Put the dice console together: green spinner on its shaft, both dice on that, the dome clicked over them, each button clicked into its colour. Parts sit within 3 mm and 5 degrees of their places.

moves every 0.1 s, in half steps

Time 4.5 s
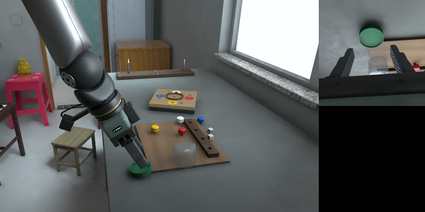C523 R489587373545589512474500596064e431453343

hold
R506512501
R510528502
R508534504
R501532502
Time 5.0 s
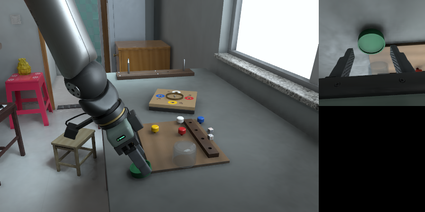C523 R491593373545589512474500596064e436457341

R500520500
hold
hold
hold
R500500500500500500480
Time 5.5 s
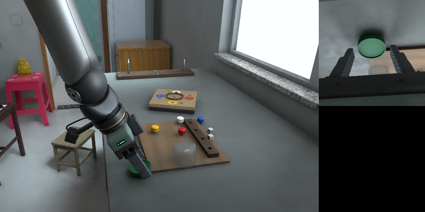C523 R491594373545589512474500596062e439460340

hold
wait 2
R498498501500500500495
R499486506
R503472516
R513464544
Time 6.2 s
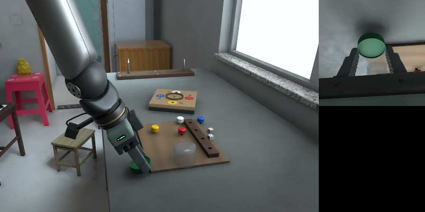C523 R491591375545588512474500597047e436457343

R518464573
R520472584498498501500
R519482583497496503500e488492593
R517490571498494504500e489498584
R513494557498494504500e485502582
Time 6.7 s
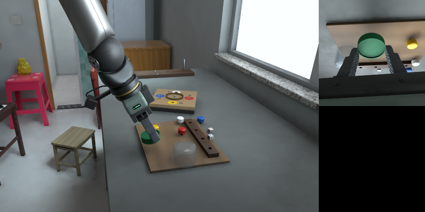C523 R496585396543590512471501596047e432453367

R510496546500494503500e480504586
R510496546500494503500e475508593
R511496551498494504500e472514595
R516496570498492504500e468524606
R520498587498490504500
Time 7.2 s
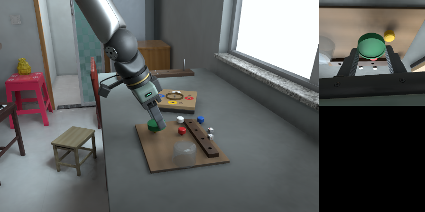C523 R500583411538591514465500594047e425457393

R521498599495490504500
R523498600495492504500
R522500603498492504500
R523502600500492503500
R524500599500492503500
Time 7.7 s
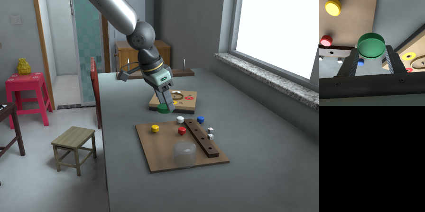C523 R507583439533593515457501590047e420469417

R523500600498492504500
R524500599498492504500
R523500600499492506500
R522500596499492506500e515562537
R521502589500492503500e515562531
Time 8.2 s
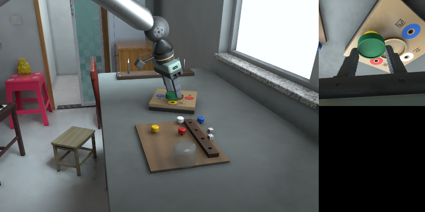C523 R513583466527595515450500587047e422486430

R516502570
R510500544501496502500
R505498519
R501500504500500500500
R500498500
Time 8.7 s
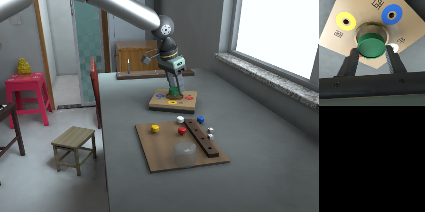C523 R516584477525595516447500585047e425494432

hold
R502502499
R499510498
R497516500501500502500
R498516501
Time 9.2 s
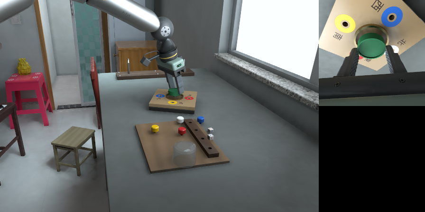C523 R515585477525595516448500585047e425494433

R500514500
R500512500
R500510500
hold
hold
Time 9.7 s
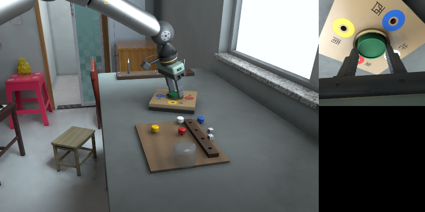C523 R515588477525595516448499585047e426496433

hold
R500500500500500500510
R500500500500500500509
hold
hold
R499492498
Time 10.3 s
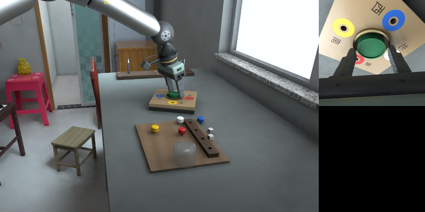C523 R515588477525595516448499585056e426496433

R500478497
R508470475
R520472439
R532478412500504500469
R534488402500510500500e517470470
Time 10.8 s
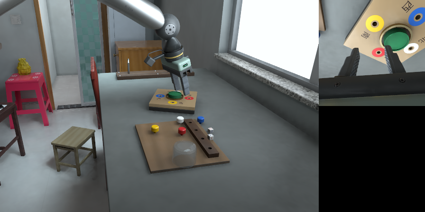C523 R520581463525595516450499586030e427488427

R534494400500512500500e517476473
R533496398500510500500
R534498397500510500500
R534502400500510500500
R534504402499512498500
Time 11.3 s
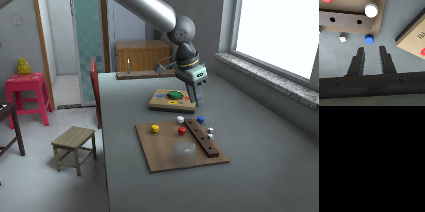C523 R529581434527595513459499591025e434482418

R534508400497514500500
R534516402498510501500e534506469
R531528408
R523534430500502500500
R513534459
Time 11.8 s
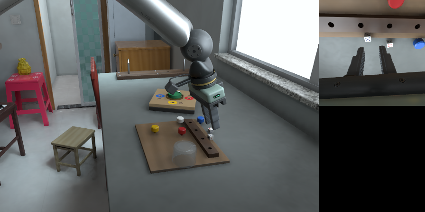C523 R537588411528595511465500594025e444483408

R506526485
hold
hold
hold
hold
R498508501
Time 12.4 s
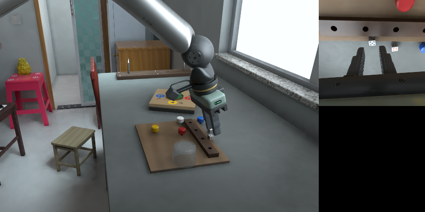C523 R538590410528595511465500594025e446484407

R498518501
R498522501
R498518501
R498510501
hold
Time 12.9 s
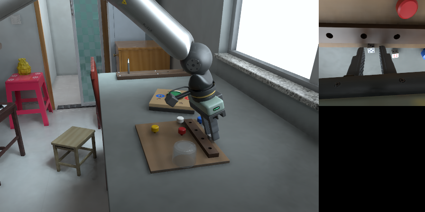C523 R537594410528595511465500594025e447486407

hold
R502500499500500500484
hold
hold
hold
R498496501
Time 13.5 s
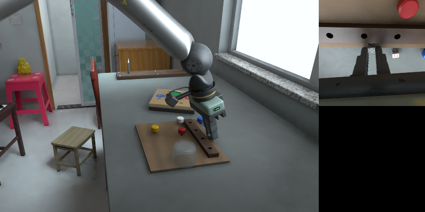C523 R537594410528595511465500594012e447486407

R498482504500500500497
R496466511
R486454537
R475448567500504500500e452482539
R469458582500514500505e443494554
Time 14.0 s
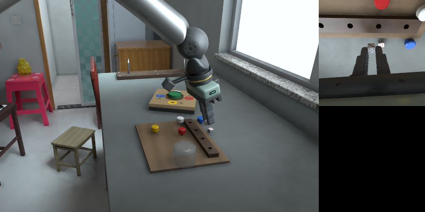C523 R534584418528595511466500594013e440482412

R469476585500526500500e444510561
R465486590500532500500e445524566
R462490599500530500500
R463498600500528500500
R465500599500528500500
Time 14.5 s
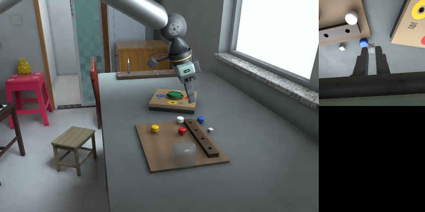C523 R525580444530595503492500600012e425488429

R463502597500532500500
R464502594500534500500
R465506590500526500500e472554538
R467508586500516500500
R475510567
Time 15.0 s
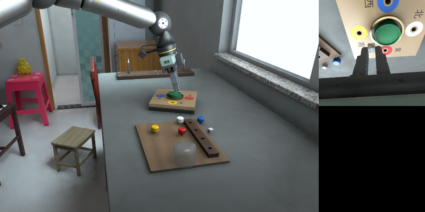C523 R515581471529595494517501598012e417502440

R486510540
R494508518
hold
R500500500
hold
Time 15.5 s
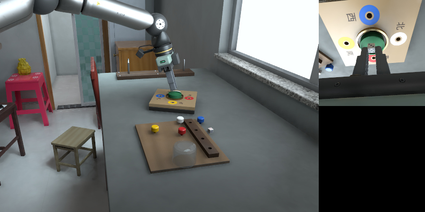C523 R513583476529595495518500598012e417505441

R500502500
R500508500
R501514502
R501512502
R500508500
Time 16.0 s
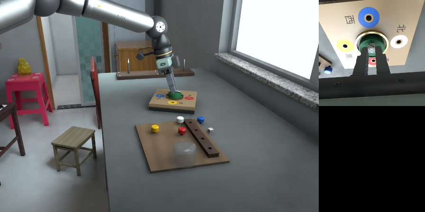C523 R513585476529595494518500598012e417506441

R500504500
R500502500
hold
hold
R500500500500500500510
R500500500500500500506
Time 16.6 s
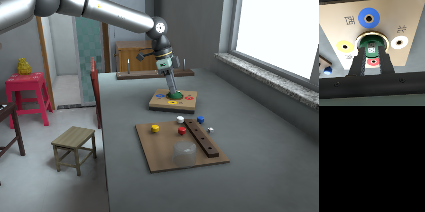C523 R513586476529595495518500598020e417506441

hold
hold
R500498500
R502484499
R504472492
R516476469500490500500
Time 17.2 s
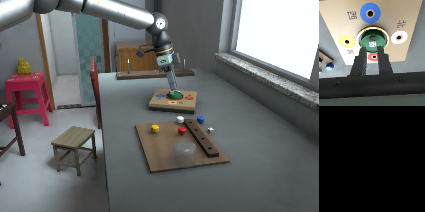C523 R514582475529595495516500599018e417504441

R530488442500478500508
R542494422500472500500e524458473
R547498412500468500500e533458465
R549500408500466500500e543458455
R548500407500466500500e548460448
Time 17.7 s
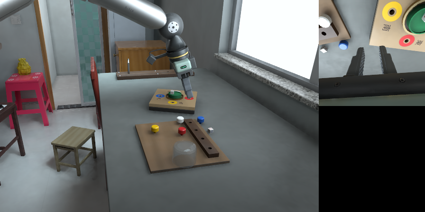C523 R526581452530595504487500599026e425493432

R546500408500466500500e552464444
R546500408500466500500e556470439
R543502413500466500500e555476437
R539506424500466500500e553486441
R533526437500476500500
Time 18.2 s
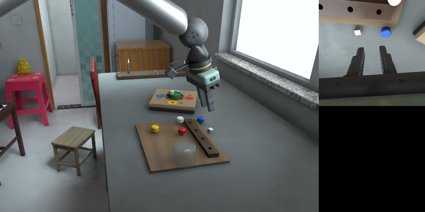C523 R537582428527595513457500590026e440485415

R526546450500486500500
R514550473
R504540492
R498522501
hold
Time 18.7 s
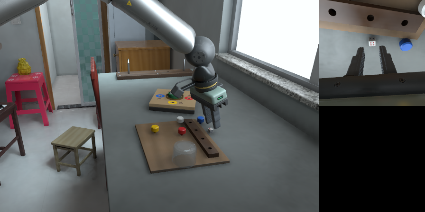C523 R540592423527595514453500588026e447490411

hold
hold
R500508500500502500500
R498516501500504500500
R500520503500504500500
R500518503500504500500
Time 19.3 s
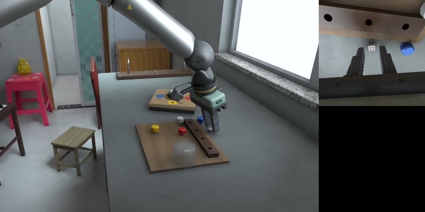C523 R540595423527595513456500590026e447491411

hold
R500502500
R500500500
hold
R500500500500500500483
hold
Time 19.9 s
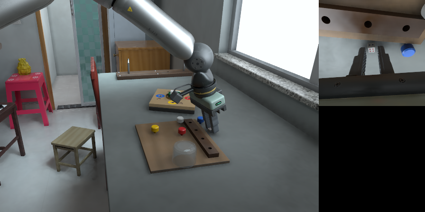C523 R540596423527595513456500590012e447492412

hold
hold
R500498500
R500484503
R496464508
R486444530
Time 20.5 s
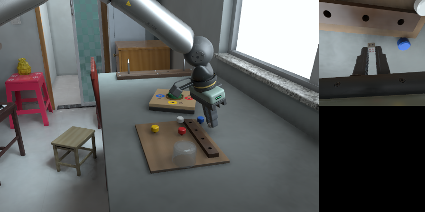C523 R539591425527595513456500590012e446490412

R476438553500502500500
R474452563500514500500e452490542
R473472561498528501500
R470484568498534501500
R468490575500536500500
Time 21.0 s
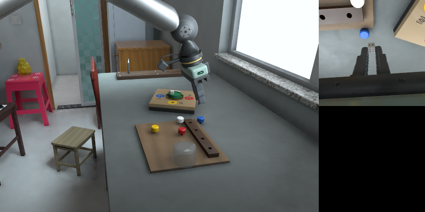C523 R531580443529596507477500597012e434488423

R465496583500536500500
R462500586500536500500
R464502579499538498500
R469502569500536500500e470550540
R470504568502528499500
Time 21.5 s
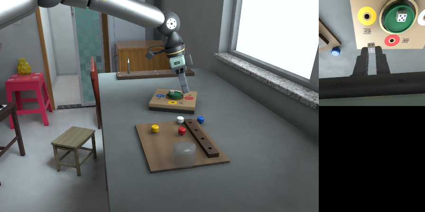C523 R522581465530595496511500599012e423500436

R470506568502520499500
R476510556500512500500
R485512535
R493508516
hold
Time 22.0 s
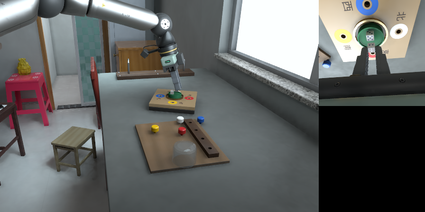C523 R517583476530595494518500598012e420507440

hold
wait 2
R502508499
R503514497
R502514499
R500510500
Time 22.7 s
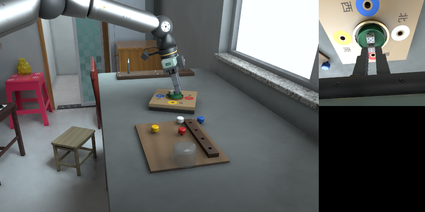C523 R517585475530595494518500598012e421508440

hold
hold
hold
R500500500500500500510
R500500500500500500506
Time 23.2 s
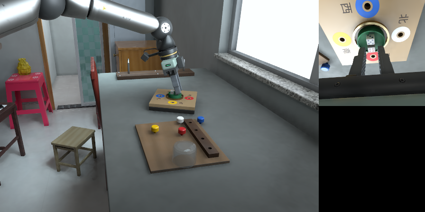C523 R517586475530595494518500598022e421508440

hold
hold
R500490500
R500476500
R501470479500498500500
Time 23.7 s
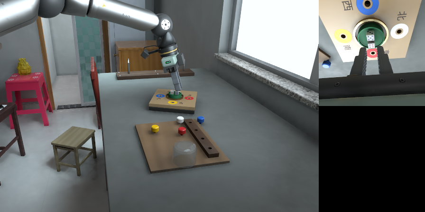C523 R517582475530595495518500598018e421507440

R500474443500496500500
R500482415500492500500e479442486
R500492402500488500500e486440480
R500498399500486500540e496440473
R499498398500488500540e502442467
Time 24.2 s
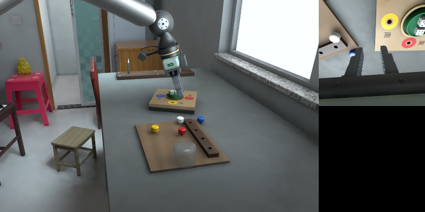C523 R517579450530595498508499600045e417491435

R499500398498490501540e509448464
R500500396498490501516e515450459
R500500396500488500500e520450452
R499500395500488500500e522452448
R500500396498488501500
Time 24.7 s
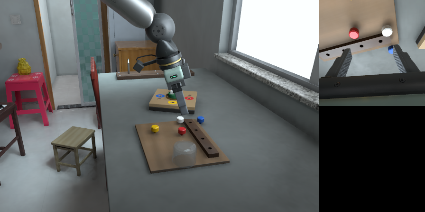C523 R517579421530595501497500600074e422476422

R499500398498488501500
R499500398500490500500
R500500396500488500500
R500500399500488500500
R500502402500488500500e529476438
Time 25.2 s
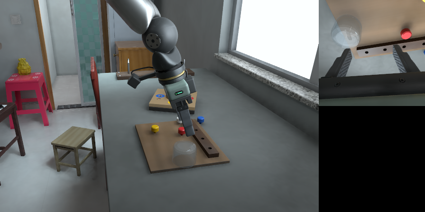C523 R517579392530595505485500599074e430466403

R499506420500490500500
R501514450
R500512474
R499506493
hold
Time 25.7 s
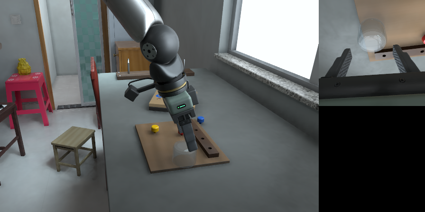C523 R516581382530595506482500598074e435464395

hold
R500510500
R498520501
R498530501
R498536501
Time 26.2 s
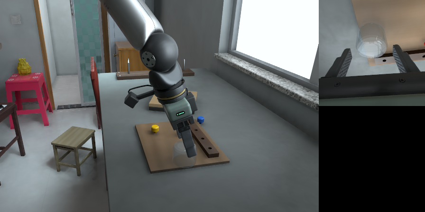C523 R516587383530595506482500598074e437465395

R498532501
R498522501
R500512500
R500504500
hold
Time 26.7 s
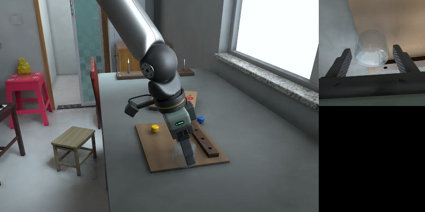C523 R516591383530595506482500598074e440468394

hold
R500500500500500500474
hold
hold
hold
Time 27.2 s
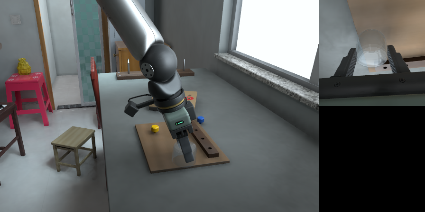C523 R516591383530595506482500598054e440468394

R500498500
R500484503
R500466510500500500492
R501448533
R498438561
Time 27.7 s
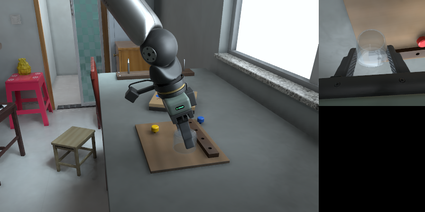C523 R516582388530595506482500598053e435465397

R496448583500496500500e451496551
R499462597500492500500
R500476604499486498504
R498484608500482497500
R498490608503482497500
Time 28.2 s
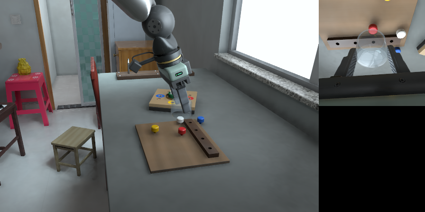C523 R515573416530595509471500596053e424466409

R498494608503484497500
R498498608500486497500
R497500606500486497500e486530543
R498502608503484497500
R498504608503482497500
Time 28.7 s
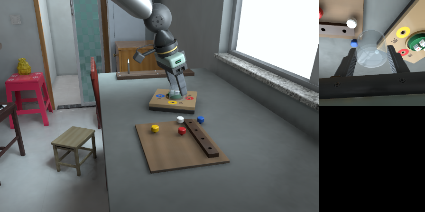C523 R515573446530594515457500590054e421472419

R498506608500482497500
R495510608500482497500
R497516603502488499500
R498522592
R498526564e498546533
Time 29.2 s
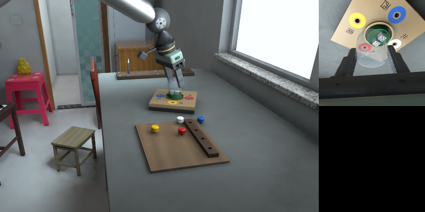C523 R514578474529594518447500585054e421485429

R499524534
R500514513
R500506503502500499490
hold
hold
hold
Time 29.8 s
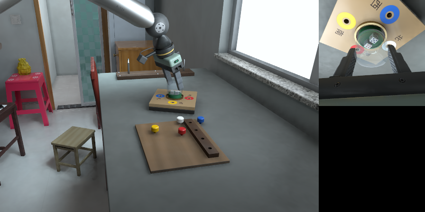C523 R514581477530593519447500585056e421489432

hold
R502504499
R502510499
R502514499
R502514499
R501510502
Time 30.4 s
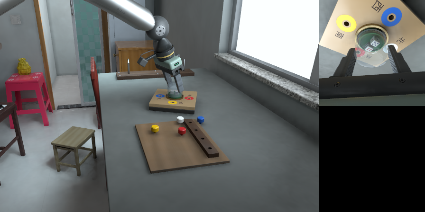C523 R514583477530593519447500585056e422490432

R498506501
hold
R496502498
R500504500497500505500
R501504502494500508500
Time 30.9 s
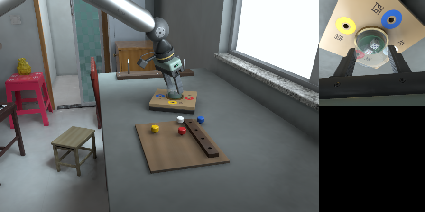C523 R514584477529594518447500585056e423491432

R503502500497500505500
hold
R500500500
hold
R500502500
